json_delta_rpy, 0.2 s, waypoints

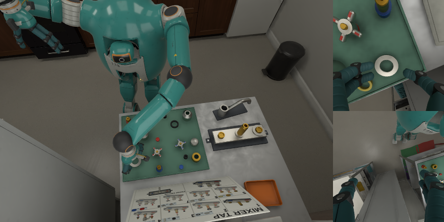R 289 -247 389, 0 0 -100, 0 100 0, 126, tips 0 -75 146, 12 74 147, -12 74 147. L 582 123 38, -1 -1 -100, 96 -27 0, 56, tips 0 37 134, 12 -36 136, -12 -36 135. Base. Camera 795 306 877, -50 -7 -86, -13 99 -1

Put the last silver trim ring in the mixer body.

{"right": {"position": {"x": -0.2, "y": 0.0, "z": 0.1}}, "left": {"position": {"x": -2.9, "y": -0.8, "z": -4.7}, "rotation": {"roll": 0.1, "pitch": -0.4, "yaw": 0.5}, "thumb": {"thumb_x": 0.0, "thumb_y": 0.0, "thumb_z": 0.1}, "index": {"index_x": 0.0, "index_y": 0.1, "index_z": 0.1}, "middle": {"middle_x": 0.0, "middle_y": 0.1, "middle_z": 0.1}}, "base": {"forward": -0.2, "left": 0.0, "turn_left": 0.0}}
